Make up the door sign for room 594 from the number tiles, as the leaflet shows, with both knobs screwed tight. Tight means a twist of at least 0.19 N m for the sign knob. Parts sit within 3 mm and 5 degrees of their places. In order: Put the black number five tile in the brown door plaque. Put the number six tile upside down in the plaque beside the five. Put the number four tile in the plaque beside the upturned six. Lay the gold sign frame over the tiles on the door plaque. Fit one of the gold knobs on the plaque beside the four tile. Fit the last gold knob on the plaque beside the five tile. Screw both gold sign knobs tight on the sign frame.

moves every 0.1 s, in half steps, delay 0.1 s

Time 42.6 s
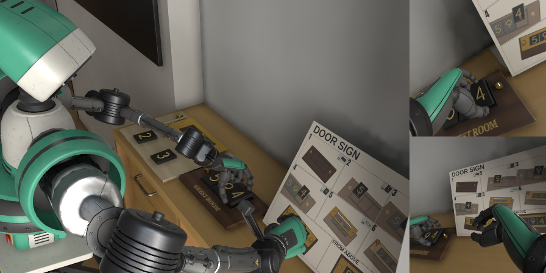C531 R537690464485559579594484530014t515533625i524561625m506561625r490540566l479539560e477615371 L518708520513599491414507449044t516493625i516414625m507455562r490458556l478458551e429666573

L498498500
hold
hold
Lt500491500i500509500
Lt499500500i500501500
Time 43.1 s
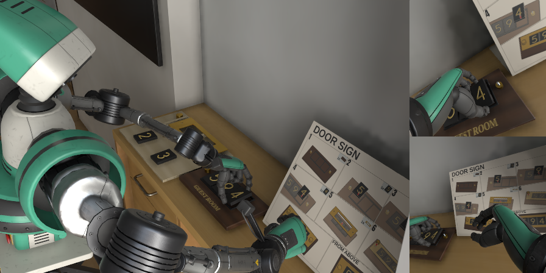C531 R537690464485559579594484530014t515533625i524561625m506561625r490540566l479539560e477615371 L518708520513599491414507449044t517493625i516414625m507455562r490458556l478458551e429666573

Lt500501500i500499500
Lt500502500i500499500
Lt500502500i500498500
Lt500503500i500498500
Lt499506500i500493500m500501504r500500503l501502502
Li500494500m500502507r500501503l500501503
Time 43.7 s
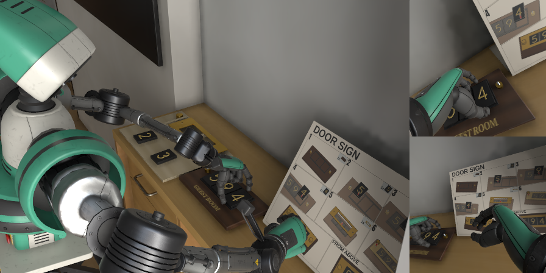C531 R537690464485559579594484530014t515533625i524561625m506561625r490540566l479539560e477615371 L518708520513599491414507449049t517496625i516411625m507455562r490458556l478458551e429666573

Lm500501508r500502507l501502506
Lt499501500m500500507l500500504
L500496500t499503500i499497500m500500505l500500502
L498472502t500509499i500492499r500500502l500500502
L496448513t500510498i500491498r500500502
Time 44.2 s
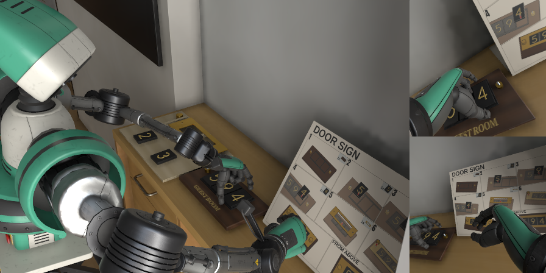C531 R537690464485559579594484530014t515533625i524561625m506561625r490540566l479539560e477615371 L518708520513599491414507449057t515502625i515404625m507456573r490460563l478460556e429666573

L485446550502500502500r500500502e482468534
L474462587503500506500t500503499i500497499r500500502l500500501e457468553
L467478612503500507500e437472561
L463492621503500507500l501501501e426478559
L461498626503500506500l501501501e421476554
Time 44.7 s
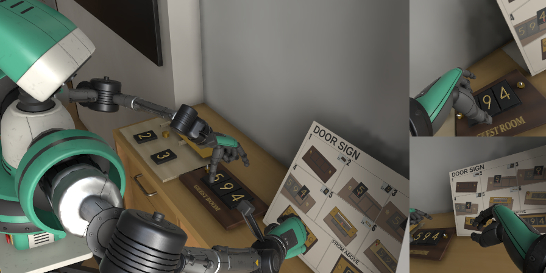C531 R537690463485559579594484530014t515533625i524561625m506561625r490540566l479539560e477615370 L513698535511599493414505450071t515512623i515395624m507457574r490460566l478460558e421660583

L461500624503500507500
L461498624503500507500
L461498624503500507500
L461500624505500505500
L463500623505500505500e436472519
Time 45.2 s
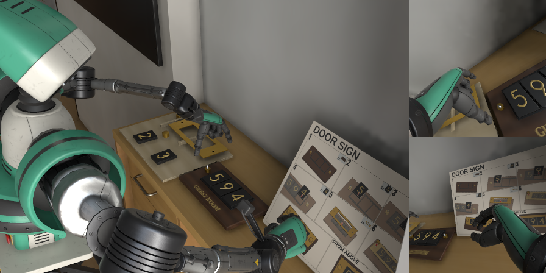C531 R537690464485559579594484530014t515533625i524561625m506561625r490540566l479539560e477615371 L503697568505600496414502450072t515512623i515395624m507457574r490460566l479461559e401654594

L463502621503500507500e444472515
L463504615503500507500e453476511
L472520587
L482528556502500502500
L491524526
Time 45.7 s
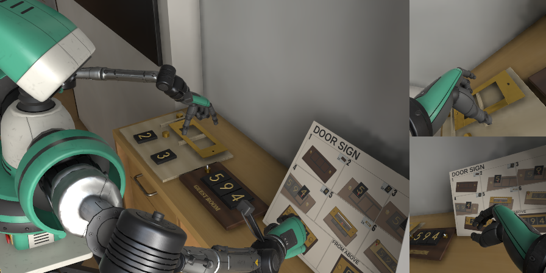C531 R537690464485559579594484530014t515533625i524561625m506561625r490540566l479539560e477615371 L494698596500600499413500450072t515512623i515395624m507457574r490460566l479461559e387649598

L496508509
hold
hold
hold
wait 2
Li501500500m499500504
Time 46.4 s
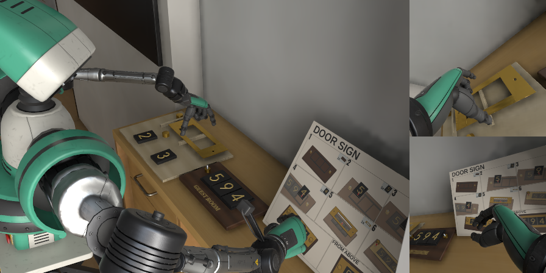C531 R537690464485559579594484530014t515533625i524561625m506561625r490540566l479539560e477615371 L493702601500600500413500450072t515512623i515395624m507457574r490460566l479461559e386649598

Li503500500m499498519r499502510l500500502
L500500500i504500500m498478541r498492536l501500523
Li505499500m498453546r495459554l497480545
Lm499441530r498435543l491447543
Lm500456510r499442519l492437520
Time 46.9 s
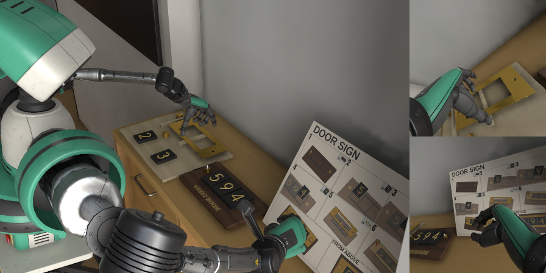C531 R537690464485559579594484530014t515533625i524561625m506561625r490540566l479539560e477615371 L493702601500600500413500450087t515512623i520394624m504426622r487440615l478454596e386649598

Lm500480500r502474502l496454498
Lm500493499r501489498l501483494
Lm500498500r500495499l500494497
hold
Ll499496498
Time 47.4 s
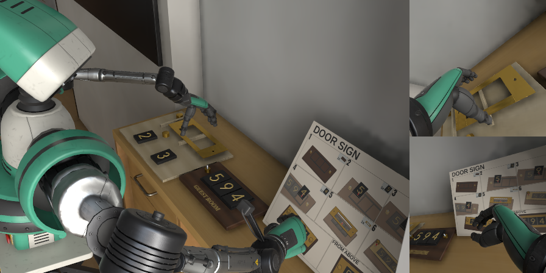C531 R537690464485559579594484530014t515533625i524561625m506561625r490540566l479539560e477615371 L493702601500600500413500450096t515512623i521394624m504394625r488394622l472399604e386649598

Ll500498499
hold
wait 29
L500518498500502500500
L497536496
L498544498
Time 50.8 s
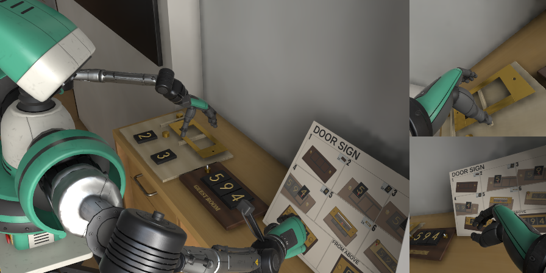C531 R537690464485559579594484530014t515533625i524561625m506561625r490540566l479539560e477615371 L493703601500600500413500450096t515512623i521394624m504394625r488393622l472396602e386649598

L498538500500502500500
L498530498
L498520500
L500510500
hold
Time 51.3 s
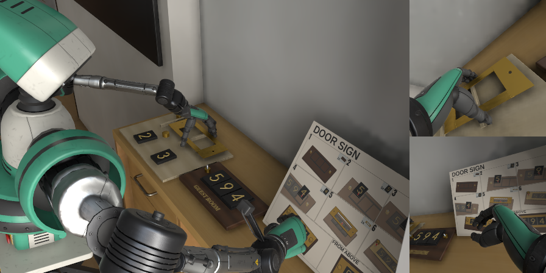C531 R537690464485559579594484530014t515533625i524561625m506561625r490540566l479539560e477615371 L492713601500600500413500451096t515512623i521394624m504394625r488393622l472396602e386652597

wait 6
L500502500
hold
hold
hold
hold
hold
Lt500490502i500511502m500505500r500505500l500503502
Lt500484502i500516502m500511500r500511500l500508504
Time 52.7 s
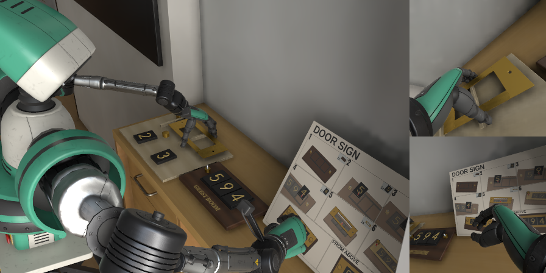C531 R537690464485559579594484530014t515533625i524561625m506561625r490540566l479539560e477615371 L493713601500600500413500451096t515512623i521394624m504394625r488393622l472396602e386653597

Lt500484501i500511502m500512500r500511500l500509505
L498504500t500495501i500504501m500501500l500505502
Lt500483502i499510502m500501501r500501500
Lt500470501i499518502m500504501r500503500
Lt501464500i499521502m500506501r500504500
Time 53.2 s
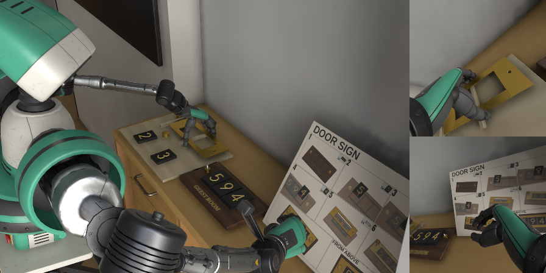C531 R537690463485559579594484530014t515533625i524561625m506561625r490540566l479539560e477615371 L493713601501600500413501451088t515504624i521401625m504401625r488402622l472404606e386653597

L498506500t501464499i500522502m500509501r500505501
L498506500i500523501r500506501l501502501
hold
Lt501465498
L498496500
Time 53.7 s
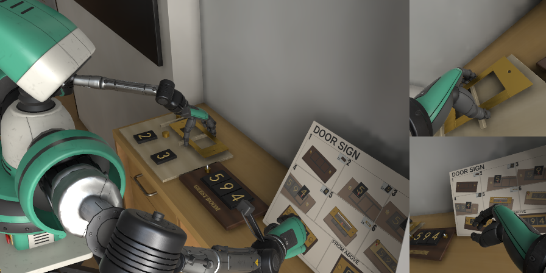C531 R537690464485559579594484530014t515533625i524561625m506561625r490540566l479539560e477615371 L493712601501600500413501452085t515502625i521402625m504402625r487401622l472405607e386652597

L498476500
L502450491
L508424470
L517428440502500500500
L527454409502500502500e544500496
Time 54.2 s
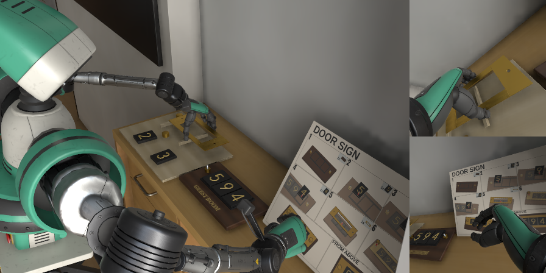C531 R537690464485559579594484530014t515533625i524561625m506561625r490540566l479539560e477615371 L493704598500600500413500451084t515501625i521401624m504404626r487401622l473406607e386650597

L535484387502500502500e563508490
L537496379502500502500e572516484
L535498379502500502500e577520477
L535496379502500502500e584522469
L535496379504500501500e586518463
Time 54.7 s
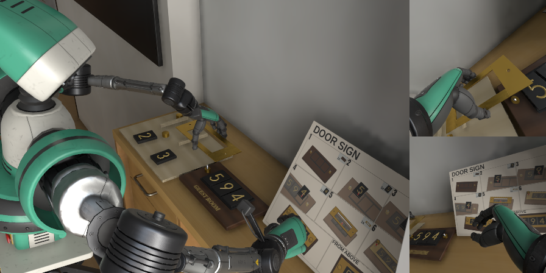C531 R537690464485559579594484530014t515533625i524561625m506561625r490540566l479539560e477615370 L501699571499600502413500451084t516501625i521401624m504404626r487401622l473406607e402653594

L534498379e587518456
L534496381e586514449
L533498386502500502500t499466499i499524502m500505500r501506501e583512443
L529498399e572508443
L523502418e556506450
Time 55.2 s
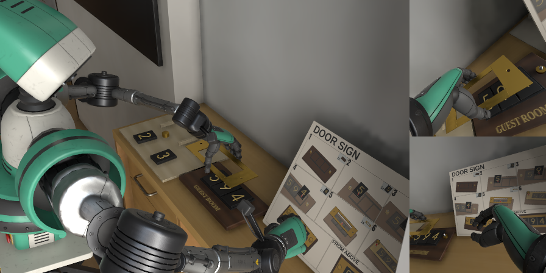C531 R537690464485559579594484530014t515533625i524561625m506561625r490540566l479539560e477615370 L510699540498600504413500451084t515501625i521401624m504404626r487401622l473406607e424657582

L514502446
L506500476
L501498494
hold
hold
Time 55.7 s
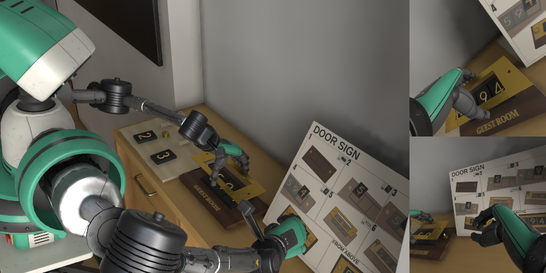C531 R537690464485559579594484530014t515533625i524561625m506561625r490540566l479539560e477615370 L513700528497600504413500451084t514502625i521402625m504404626r488401622l473406607e432659575

L500498500502500500500
hold
hold
L498496500t501465499r500506501
hold
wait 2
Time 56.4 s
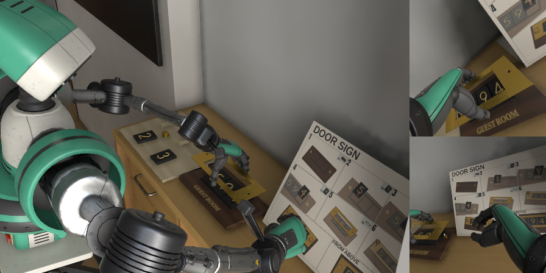C531 R537690464485559579594484530014t515533625i524561625m506561625r490540566l479539560e477615370 L513700528497600505413500451084t514502625i521402625m504404626r488401622l473406607e432659575

L500508500
L498518500
L498526500500500502500
L498526500
L498522500
L498514498t502465498
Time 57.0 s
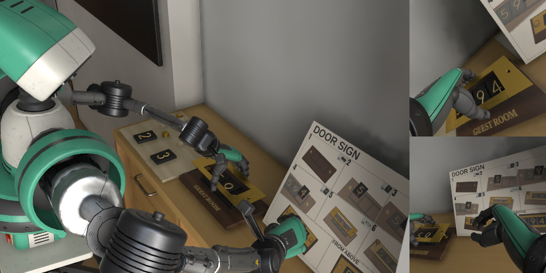C531 R537690464485559579594484530014t515533625i524561625m506561625r490540566l479539560e477615370 L513705528496600505413499451084t514502625i521402625m504404626r488401622l473406607e432661574

L500506500
hold
hold
hold
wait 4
L498502500
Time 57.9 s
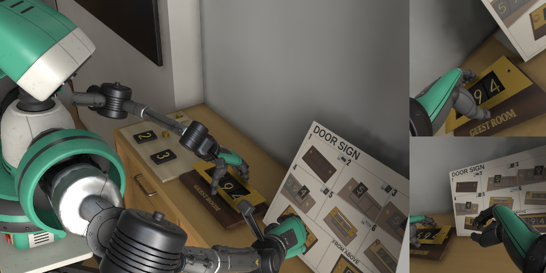C531 R537690464485559579594484530014t515533625i524561625m506561625r490540566l479539560e477615370 L513707528497600505413499451084t515501624i521402625m504404626r488401622l473406607e431662574

L498506500500502498500
L498508500
L500506500
L500506498
L500506498
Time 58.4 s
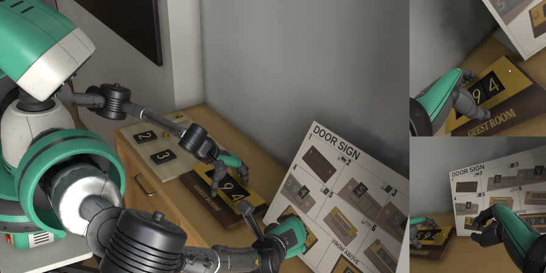C531 R537690464485559579594484530014t515533625i524561625m506561625r490540566l479539560e477615370 L513709528497600505412500452084t515501624i521402625m504404626r488401622l473406607e430663574

L498506500
L498506500
hold
hold
L500504500t500466499i501524502m500505500r500506501
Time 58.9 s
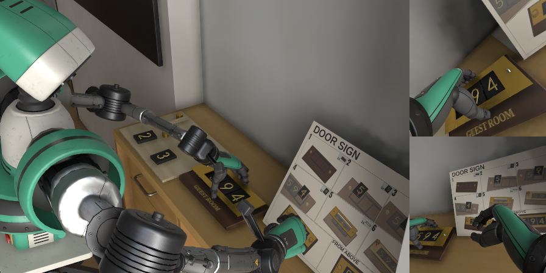C531 R537690464485559579594484530014t515533625i524561625m506561625r490540566l479539560e477615370 L513710528498600505412501452084t515501624i521401625m504404626r488401622l473406607e430663574

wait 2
L498506500t500474500i500518502m500503500r500504501
Lt500491501i500506501m500501500r500501500
Lt500501500i500499500m500499500r500499500
Lt500501500i500499500m500499500r500499500l500498500
Lt500501500i500498500m500498500r500498500l500499500
L500502500t500501500i500498500m500497500r500497500l500497499
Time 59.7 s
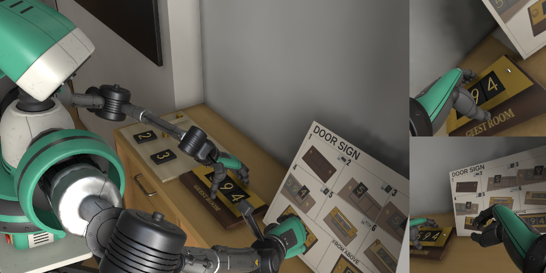C531 R537690464485559579594484530014t515533625i524561625m506561625r490540566l479539560e477615370 L513711528498600505412501452088t515505624i522400625m504403625r488400622l473405607e430663574

L500490500496500501500t500504500i500496500m500493501r500495500l500495497
L500474502494500499500t500508498i499497500m500489500r500495500l500492496e498488511
L498458502493500497500i499497499m500490500l500493496e499482515
L498452500493500497500t500504499m500496500l499493496e498482513
L500466500t500501500i500499500m500501500l499496498
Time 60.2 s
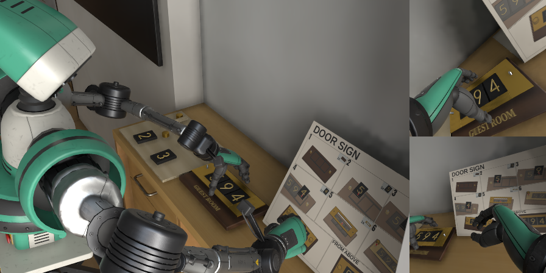C531 R537690464485559579594484530014t515533625i524561625m506561625r490540566l479539560e477615371 L513707528499600502412500452096t515510623i521395624m504394625r487394622l473400605e430661575

L500486500
hold
hold
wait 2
Li501500500m501500500r500508501l500502501
Li502500500r500536496l502520507
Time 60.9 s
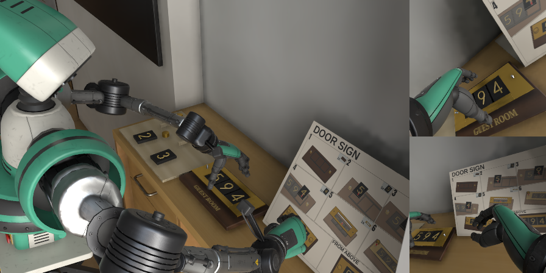C531 R537690464485559579594484530014t515533625i524561625m506561625r490540566l479539560e477615370 L513702528499600500412500452096t515512623i521394624m504393625r487394622l472395602e430660576

Li502500500m502500500r502562471l505552499
Lm502500500r502553451l507563472
Li501500500r503528451l505542454
Ll502515461
Ll500500484
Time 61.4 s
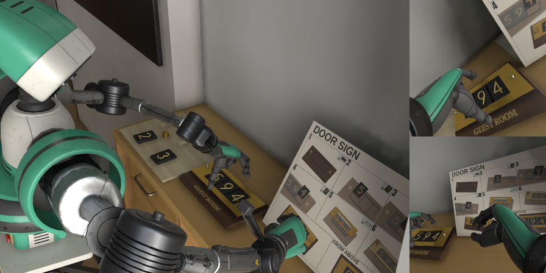C531 R537690464485559579594484530014t515533625i524561625m506561625r490540566l479539560e477615370 L513702528499600500412500452096t515512623i523394624m506393625r490459577l479462580e430660576

Lr500499497l501500497
Lr500500498l501500498
L497498507t500491501i500507501m500504500l500499496
L491498528t500485501i500513501m500510500
L482498554t500484501i500514501m500513500
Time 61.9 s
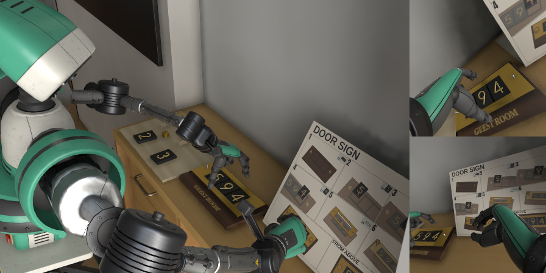C531 R537690464485559579594484530014t515533625i524561625m506561625r490540566l479539560e477615370 L513702529500600500412500452095t515507624i524399625m506396625r490460566l479461560e429660577

L473496581t500486500i500512500m500512500
L467496600500502500500t500486500i500512500m500512500
L465494611t500486500i500511500m500512500e419478556
L463494613498502500500t500493500i500511500m500512500e416474551
L463492613498502500500t500496500i500505500m500512500e417474543
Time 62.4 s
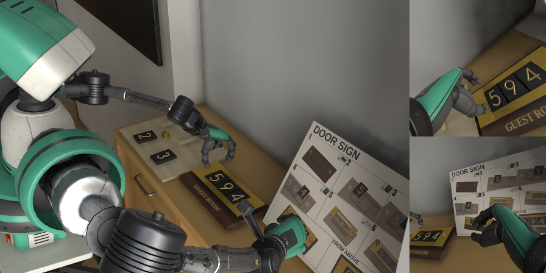C531 R537690464485559579594484530014t515533625i524561625m506561625r490540566l479539560e477615371 L505701553500600500412500453052t515485624i524419626m506416625r490460566l478461559e414658588

L461496614500502500500t500498500i500505500m500505500e417476535
L461496616500502500500i500504500m500505500
L461494616500502500500t500497500m500503500
L463496615500502502500t500496500i500503500
L463498613500502502500t500501500i500501500m500501500
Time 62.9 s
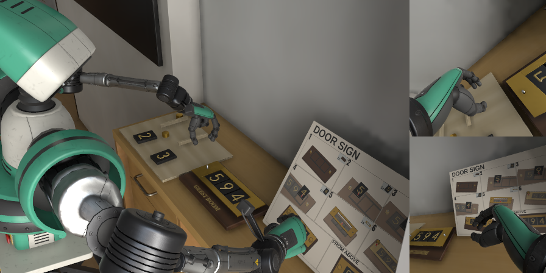C531 R537690464485559579594484530014t515533625i524561625m506561625r490540566l479539560e477615371 L496700582500600500411500455040t515481624i524427626m506426625r490460566l478461559e393651597

L461500614500502500500t499500500i500499500
L461500614500502500500i500499500
L461502614500502500500t500499500e462478503
L463500613
L463500615500502500500
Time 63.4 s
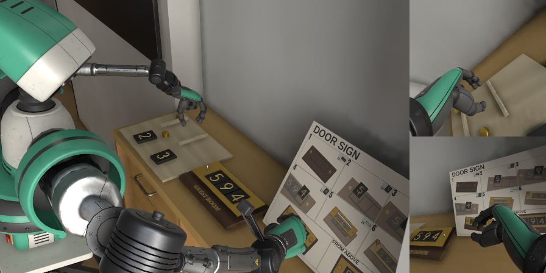C531 R537690464485559579594484530014t515533625i524561625m506561625r490540566l479539560e477615371 L486700612500600500410500456039t515481624i524427626m506426625r490460566l478461559e380646598

L463502613
L462504609500502500500
L464506599
L474516574500502500500
L483522548
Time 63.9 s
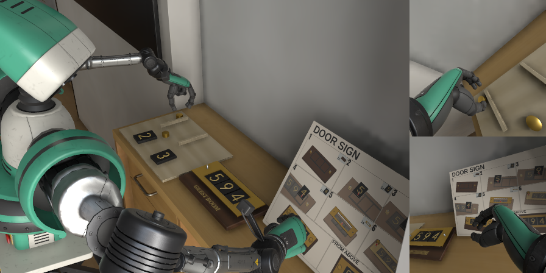C531 R537690464485559579594484530014t515533625i524561625m506561625r490540566l479539560e477615371 L477701640500600500409500458039t515480624i524427626m506426625r490460566l478461559e377645598

L494516522
L499504506
hold
hold
hold
L498520498
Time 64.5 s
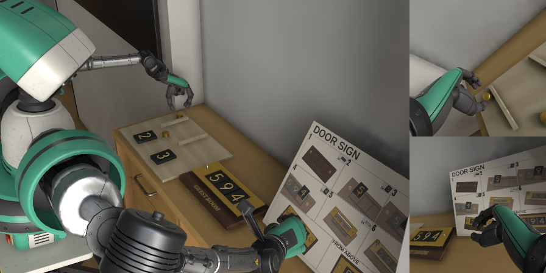C531 R537690464485559579594484530014t515533625i524561625m506561625r490540566l479539560e477615371 L476704644500600500409500458039t515480624i524427626m506426625r490460566l478461559e378646598

L495540495
L495544495
L498530498
L498516500
hold
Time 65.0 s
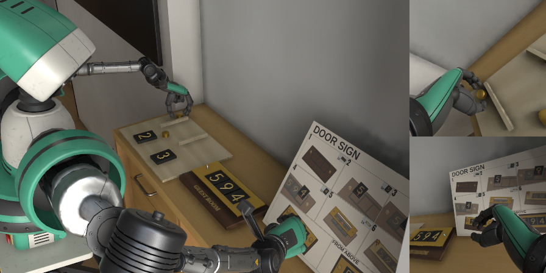C531 R537690464485559579594484530014t515533625i524561625m506561625r490540566l479539560e477615371 L475711644500600500409500458039t515480624i524427626m506426625r490460566l478461559e378648598

L500500500
hold
Lt500497500i500503500m500502500
Lt500492500i500509500m500508500
Lt500488500i500513500m500512500
Lt500492500i500506500m500508500
Lt500495499i500503499m500502499r500500499
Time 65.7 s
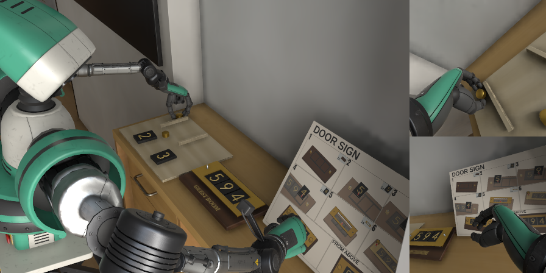C531 R537690464485559579594484530014t515533625i524561625m506561625r490540566l479539560e477615371 L475712644500600500409500458029t515476624i524432626m506431625r490460566l478461559e378648598

Lt501488497i499506498m500504498r500500497l501500498
Lt502481493i498510496m500508496
Lt502481494i498511497m499509497r500500497l501500497
Lt502482494i498512497m499510497r500500497
Lr500500497l501500498
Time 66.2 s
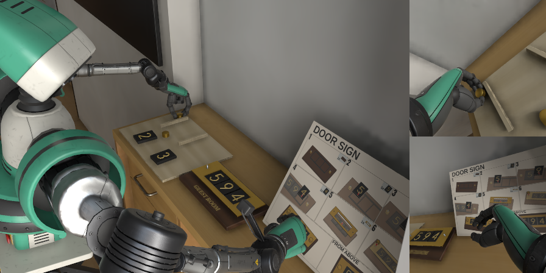C531 R537690464485559579594484530014t515533625i524561625m506561625r490540566l479539560e477615371 L475712644500600500409500458017t515468623i524437625m506436624r490460563l479461557e378648598

Lr500500497l500500498
Lm500508496r500500497l500500498
hold
L500496500r500499498l500499498
L500476500
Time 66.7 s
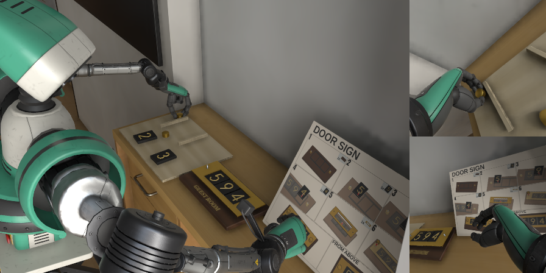C531 R537690464485559579594484530014t515533625i524561625m506561625r490540566l479539560e477615371 L475712644500600500409500458016t515469624i524437626m505438624r490460559l479461554e378648598

L501450496
L510428476502496500500t501482494m500507497r499499498l500499498e489472504
L521426449500494500500
L533448418500490500500
L541480394500486500500r500498499
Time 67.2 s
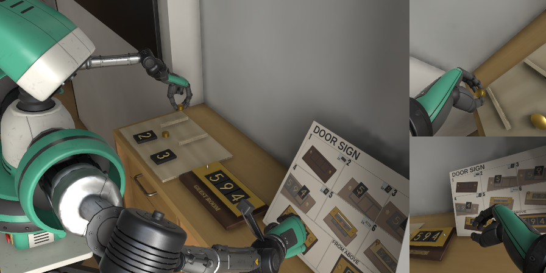C531 R537690464485559579594484530014t515533625i524561625m506561625r490540566l479539560e477615370 L477699639500600500410500456016t514469624i524438626m505438624r490459557l478459551e376644598

L546498381500486500500
L546500379500486500500
L546500379500486500500e541512500
L546498379500484500500e553514498
L546498381500484500500e564520494
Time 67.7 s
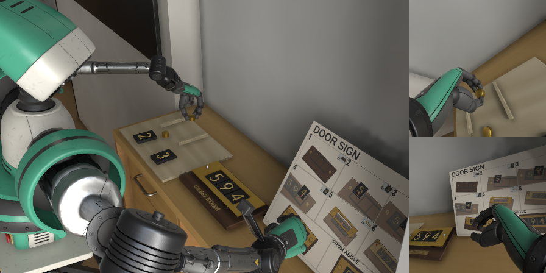C531 R537690464485559579594484530014t515533625i524561625m506561625r490540566l479539560e477615371 L488697609500600500416500445016t514468624i524438626m505437624r490457556l478459551e382646598

L546500379500486500500e573522490
L546500379500486500500
L546498379500486500500
L546498379500486500500
L544500379500486500500e598520458
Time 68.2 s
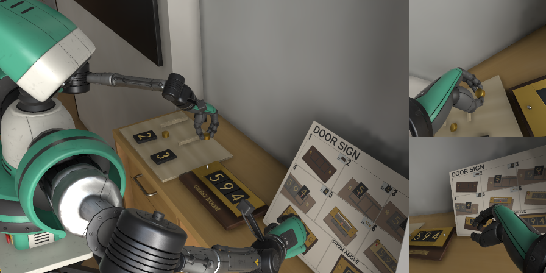C531 R537690464485559579594484530014t515533625i524561625m506561625r490540566l479539560e477615371 L499697581500600500424500436016t514468624i524438626m505437624r490457556l478459551e401652595

L544498379500486500500e598514450
L544498381502486500500e598514440
L544500379502486500500e598514428
L546498379500486500500e592510419
L546498379500486498500e586506410
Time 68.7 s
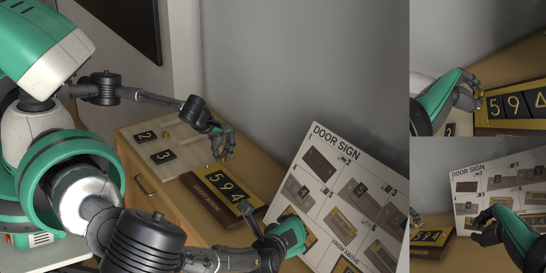C531 R537690464485559579594484530014t515533625i524561625m506561625r490540566l479539560e477615371 L511697546500600500434500425016t514468624i524438626m505437624r490457556l478459551e427656581

L544498381500486498500e580502401
L542500382500486500500e571500394
L539500388500488500500e563484396
L531510410502490498500e547472417
L521516441502492498500t503482494i498512495l500499500e532468445
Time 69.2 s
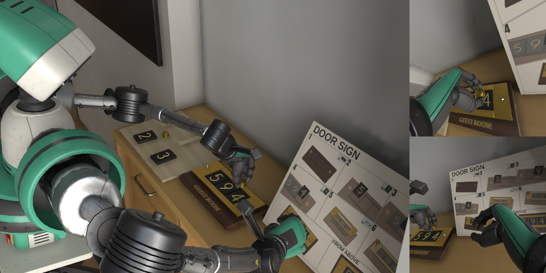C531 R537690464485559579594484530014t515533625i524561625m506561625r490540566l479539560e477615370 L522697515499600500444499417016t514468624i524438626m505438624r490457556l478459551e447656555

L511514471e515480473
hold
hold
hold
hold
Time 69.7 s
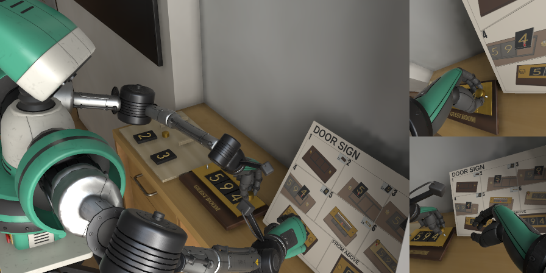C531 R537690464485559579594484530014t515533625i524561625m506561625r490540566l479539560e477615370 L525700507500600501447500415016t514469624i524438625m505438624r490457556l478458551e451651547

L498508500
L498518500e500498502
L498524500e501494504
L498520500e500494502
L498514500e498500502
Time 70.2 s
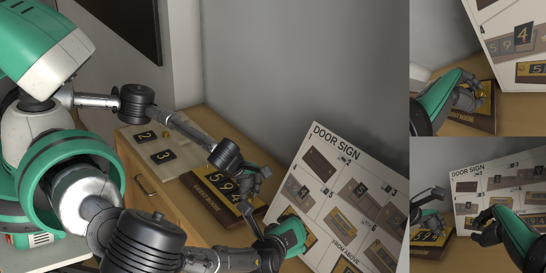C531 R537690464485559579594484530014t515533625i524561625m506561625r490540566l479539560e477615371 L525703507500600500446500416016t514469624i524438625m505438624r490457556l478458551e451651547

L500510500e498502500
hold
L500500500
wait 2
L500502500
L500504500
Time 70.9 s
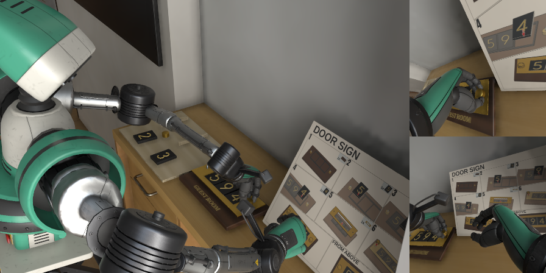C531 R537690464485559579594484530014t515533625i524561625m506561625r490540566l479539560e477615371 L525706507500600500447500415016t514469624i524438625m505438624r490457556l478458551e451651547

L498504500
L500502500500502500500
L500500500498518500500t504481494
L500500500498542500500
L500502500498574500500e475488570
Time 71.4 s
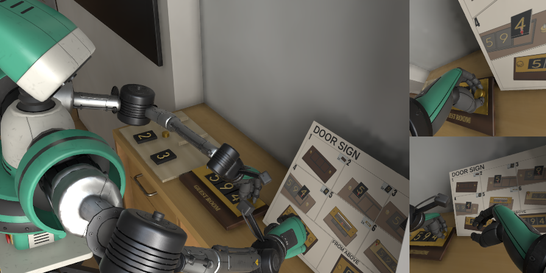C531 R537690464485559579594484530014t515533625i524561625m506561625r490540566l479539560e477615371 L525707507500600500445500416016t514469624i524438625m505438624r490457556l478458551e451652548

L500502500498600502500
L498502500498614502500
L498504500498616502500e454484578
L498504500498610502500
L496504501498602502500e477474539
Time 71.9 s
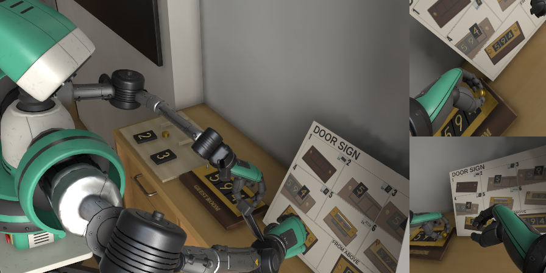C531 R537690464485559579594484530014t515533625i524561625m506561625r490540566l479539560e477615371 L525706507499600501401500490016t515469624i523438625m505438624r490457556l478458551e442648568

L496506501496596503500
L498506500496588503500
L498506498496584503500
L496506499498586502500
L496506499498590502500
